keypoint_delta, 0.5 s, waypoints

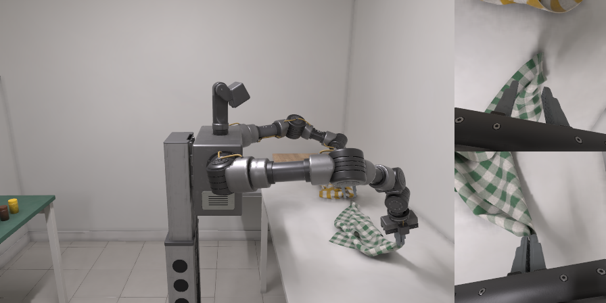R 625 654 1130, 28 93 25, 96 -28 -5, 3. L 628 693 1664, 21 97 -15, 96 -23 -17, 40. Base. Camera 1609, 0 26 96, 100 1 0

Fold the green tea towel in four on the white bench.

R500500500496501500504499500 L490444484503502493478505526
